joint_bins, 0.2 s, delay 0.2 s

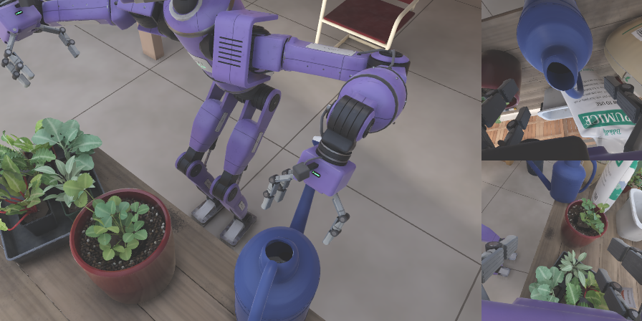R joints 86 71 -10 111 -57 89 -27, 489 -85 478, -1 74 -68, 100 8 6, 128. L joints -40 78 86 103 -78 80 -5, 406 597 367, 48 -2 -88, 2 100 -1, 128. Torso joints 399. Camera 822 781 1102, -49 -40 -77, -64 77 0

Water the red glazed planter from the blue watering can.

128 128 128 128 128 128 128 255 128 129 127 126 129 128 127 255 128
